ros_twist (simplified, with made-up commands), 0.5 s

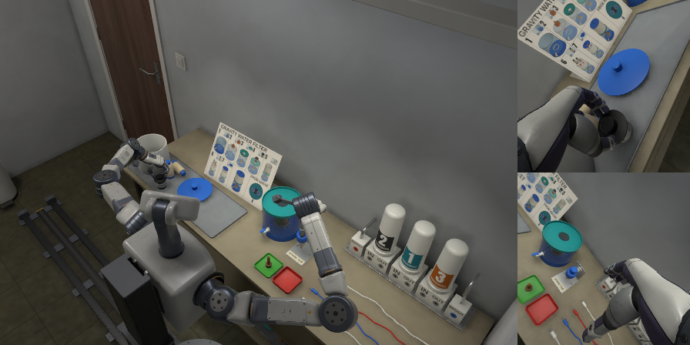R 481 -200 404, 0 0 -100, 92 39 0, 96, tips 15 -12 123, 21 106 124, 4 106 125, -13 107 122, -28 104 102. L 421 707 87, 0 0 -100, -85 52 0, 40, tips 15 -20 124, 23 -75 125, 6 -74 125, -10 -40 66, -22 -39 60. Base. Camera -320 -769 1519, 52 53 -67, 71 -71 -1

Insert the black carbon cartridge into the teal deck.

right_twist: {linear: {x: 0.000, y: 0.000, z: 0.000}, angular: {x: 0.00, y: 0.00, z: 0.00}}
right_gripper: {position: 0.096}
right_thumb: {thumb_x: 0.000, thumb_y: 0.000, thumb_z: 0.000}
right_index: {index_x: 0.000, index_y: 0.000, index_z: 0.000}
right_middle: {middle_x: 0.000, middle_y: 0.000, middle_z: 0.000}
right_ring: {ring_x: 0.000, ring_y: 0.000, ring_z: 0.000}
right_little: {little_x: 0.000, little_y: 0.000, little_z: 0.000}
left_twist: {linear: {x: 0.000, y: -0.001, z: -0.009}, angular: {x: 0.00, y: 0.00, z: 0.00}}
left_gripper: {position: 0.039}
left_thumb: {thumb_x: 0.000, thumb_y: -0.005, thumb_z: 0.000}
left_index: {index_x: 0.000, index_y: 0.004, index_z: 0.000}
left_middle: {middle_x: 0.000, middle_y: 0.005, middle_z: 0.000}
left_ring: {ring_x: 0.000, ring_y: 0.000, ring_z: 0.000}
left_little: {little_x: 0.000, little_y: 0.000, little_z: 0.000}
cmd_vel: {linear: {x: 0.000, y: 0.000}, angular: {z: 0.000}}
